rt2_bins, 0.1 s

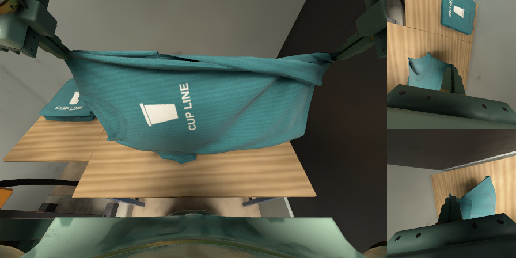R 445 -333 430, 52 -22 -83, -85 -12 -51, 3. L 451 296 428, 52 22 -83, 85 -13 50, 4. Base. Head 0 55. Camera 144 0 564, 58 0 -82, 0 -100 0

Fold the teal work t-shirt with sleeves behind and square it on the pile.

0 164 127 108 134 122 129 255 163 129 108 122 123 127 255 128 128 128 128 128
